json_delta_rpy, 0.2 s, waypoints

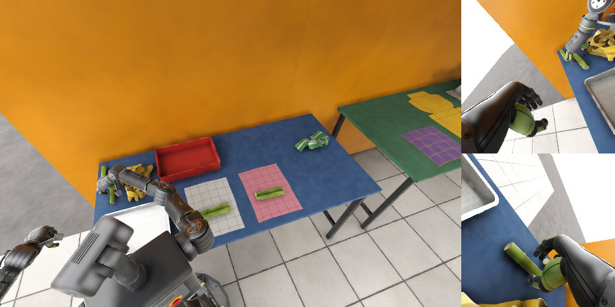R 694 0 842, 34 -10 -94, 31 95 2, 38, tips 15 20 124, 24 73 125, 6 74 125, -10 40 66, -21 39 60. L 471 254 977, 17 -2 -99, -98 10 -17, 29, tips 15 -24 125, 21 -68 126, 4 -69 125, -12 -69 122, -28 -71 109. Base. Camera -282 -124 1909, 53 -41 -74, -62 -78 -2

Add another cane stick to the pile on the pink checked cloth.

{"right": {"position": {"x": 3.1, "y": -2.5, "z": -10.0}, "thumb": {"thumb_x": -0.1, "thumb_y": 0.5, "thumb_z": 0.0}, "index": {"index_x": 0.0, "index_y": -0.8, "index_z": 0.0}, "middle": {"middle_x": 0.0, "middle_y": -0.2, "middle_z": 0.0}, "ring": {"ring_x": 0.0, "ring_y": 0.0, "ring_z": 0.1}, "little": {"little_x": 0.6, "little_y": 0.0, "little_z": -0.8}}, "left": {"position": {"x": -0.1, "y": -0.6, "z": 0.2}, "rotation": {"roll": 0.1, "pitch": -0.1, "yaw": 0.7}, "thumb": {"thumb_x": -0.1, "thumb_y": 0.4, "thumb_z": -0.1}, "index": {"index_x": -0.1, "index_y": 0.0, "index_z": 0.0}, "little": {"little_x": 0.1, "little_y": -0.5, "little_z": 0.0}}}
